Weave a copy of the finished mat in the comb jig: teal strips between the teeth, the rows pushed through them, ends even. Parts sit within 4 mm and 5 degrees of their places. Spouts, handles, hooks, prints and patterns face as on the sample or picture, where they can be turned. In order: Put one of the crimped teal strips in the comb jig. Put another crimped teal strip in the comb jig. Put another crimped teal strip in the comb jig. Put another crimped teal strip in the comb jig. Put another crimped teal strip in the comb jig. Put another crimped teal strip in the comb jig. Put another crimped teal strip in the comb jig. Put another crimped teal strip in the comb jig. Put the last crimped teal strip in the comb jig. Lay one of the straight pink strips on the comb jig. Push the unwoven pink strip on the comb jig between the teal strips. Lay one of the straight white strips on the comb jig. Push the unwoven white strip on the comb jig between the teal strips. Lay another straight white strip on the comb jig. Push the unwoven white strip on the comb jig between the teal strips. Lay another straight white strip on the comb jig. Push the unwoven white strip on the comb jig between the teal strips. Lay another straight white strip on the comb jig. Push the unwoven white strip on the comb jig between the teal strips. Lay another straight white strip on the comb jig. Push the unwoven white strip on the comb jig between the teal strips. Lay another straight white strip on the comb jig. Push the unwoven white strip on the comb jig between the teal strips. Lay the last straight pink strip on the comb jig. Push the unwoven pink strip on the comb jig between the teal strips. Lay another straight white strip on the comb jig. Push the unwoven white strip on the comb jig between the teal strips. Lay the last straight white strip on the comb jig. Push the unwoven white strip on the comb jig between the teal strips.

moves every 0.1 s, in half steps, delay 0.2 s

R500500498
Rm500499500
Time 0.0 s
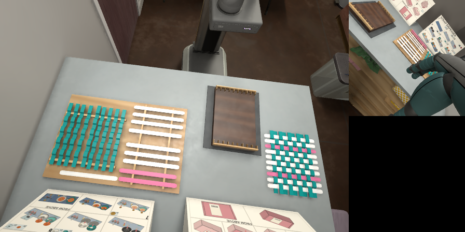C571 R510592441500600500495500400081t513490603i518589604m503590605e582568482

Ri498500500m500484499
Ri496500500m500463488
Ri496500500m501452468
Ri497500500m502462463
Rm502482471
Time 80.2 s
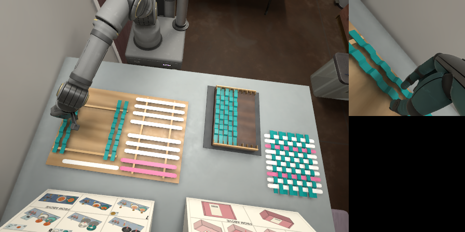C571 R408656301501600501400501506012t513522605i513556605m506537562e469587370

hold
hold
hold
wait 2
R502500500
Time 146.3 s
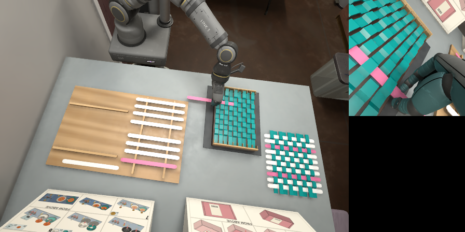C571 R550663326501600510487510401006t513525604i513550606m505537561e494589397

Rt500498500i500502500
Rt500497500i500503500
Rt500497500i499504500
Rt500497500i499506500m500500501
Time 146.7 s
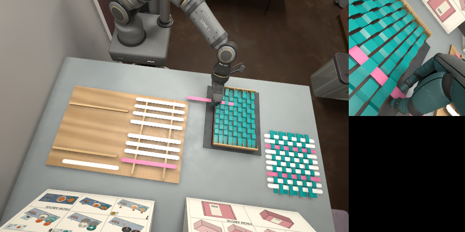C571 R550663326501600510487510401007t513524605i513551606m505537561e494589397

hold
Rt500500499
hold
hold
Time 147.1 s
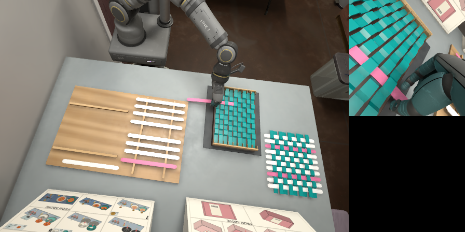C571 R550663326501600510487510401013t512521605i512556606m505537562e494589397

hold
R496496501
R489492501498500500500
R472490503
R451492506494500500500
R423494511491500502500
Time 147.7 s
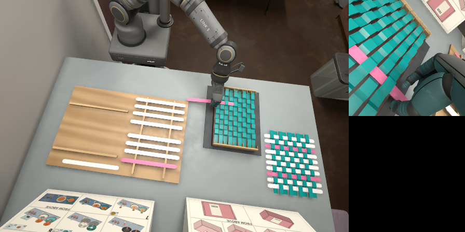C571 R549662326501600509487509401013t513522604i512557606m505537562e494588397

R397496515489500501500
R388498519489500501500
R390500520489500501500
R409500516
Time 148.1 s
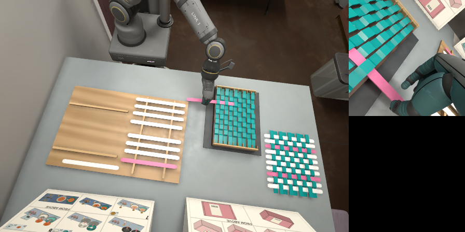C571 R540662327500600505487505401013t513522604i512557606m505537562e488582401

R433500512494500500500
R457500506
hold
hold
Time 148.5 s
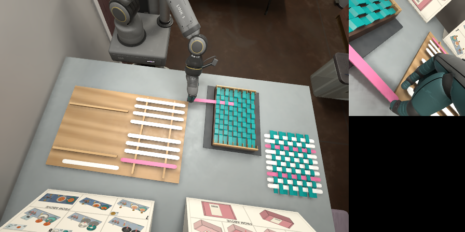C571 R524662329500600500487500401013t513522604i512557606m505537562e480576406

hold
hold
R504504499500502500500
R511508499502504500500
R517516496502506500500
